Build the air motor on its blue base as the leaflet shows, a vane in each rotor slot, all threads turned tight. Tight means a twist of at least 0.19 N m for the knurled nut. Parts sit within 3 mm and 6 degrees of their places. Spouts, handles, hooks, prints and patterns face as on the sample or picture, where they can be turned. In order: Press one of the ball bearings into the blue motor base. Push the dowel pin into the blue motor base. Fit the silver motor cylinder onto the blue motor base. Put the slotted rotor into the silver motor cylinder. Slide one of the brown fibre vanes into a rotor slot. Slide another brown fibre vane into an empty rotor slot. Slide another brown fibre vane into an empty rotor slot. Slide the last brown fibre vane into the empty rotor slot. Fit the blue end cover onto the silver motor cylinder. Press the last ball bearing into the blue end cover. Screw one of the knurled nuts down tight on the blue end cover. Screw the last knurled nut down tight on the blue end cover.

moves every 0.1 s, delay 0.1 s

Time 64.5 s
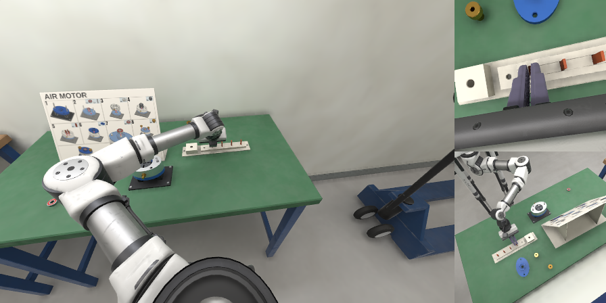C544 R485627395492582556599500513003e426571298

R500496500
R499489499
R493481494
R482476486
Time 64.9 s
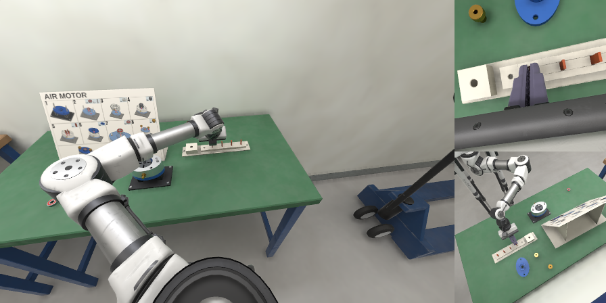C544 R484623394492582556599500513002e425568297

R472474478
R465473472
R462473470
R461474469
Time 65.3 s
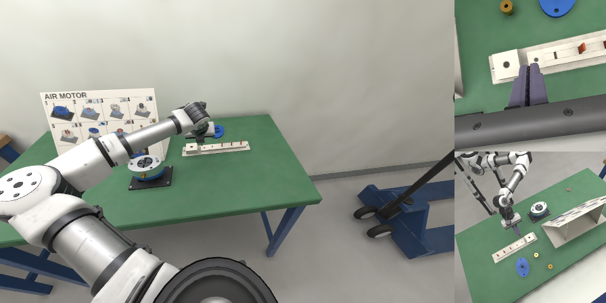C544 R470612384492582556599500513002e417563281

R461475468
R460477468
R459479468
R459480467
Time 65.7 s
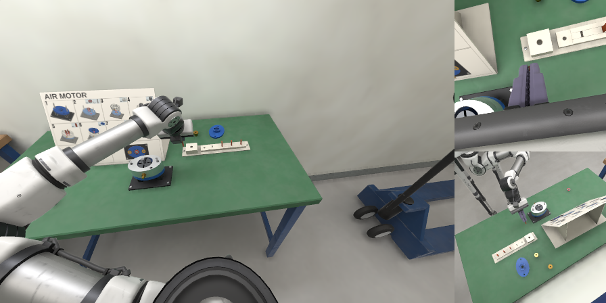C544 R455603372492582556599500513002e412561266

R459482466
R458485466
R458492467
R460500468
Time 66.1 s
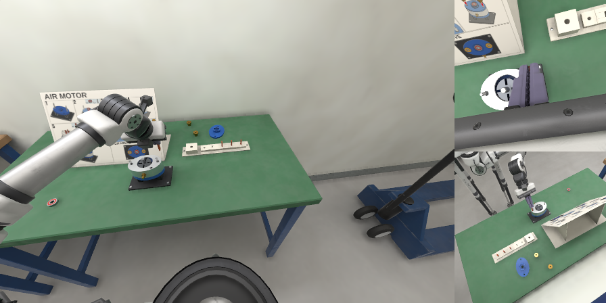C544 R435596356492582556599500513002e409563240

R468509474500500500500
R480517484
R490520493
R496516498
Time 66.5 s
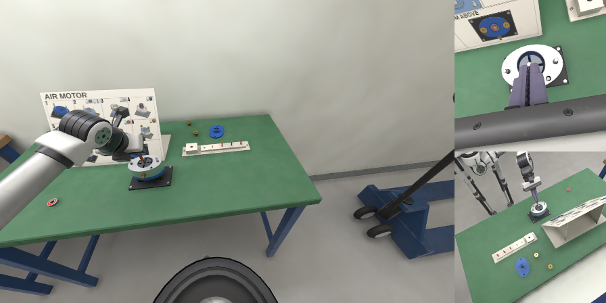C544 R426601349493582557599500513002e409569229

R499510499
R500505500
R500503500
hold
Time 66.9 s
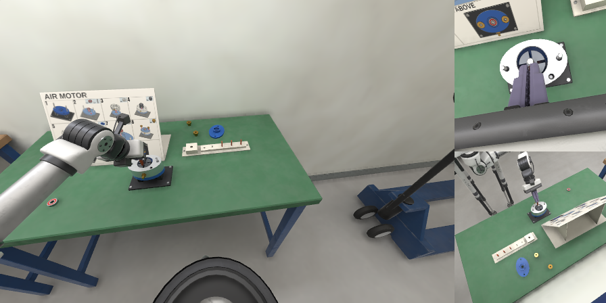C544 R425604349493582556599500513002e409570229

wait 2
R500501500
R500503500500501500500
R500504500
R500505500
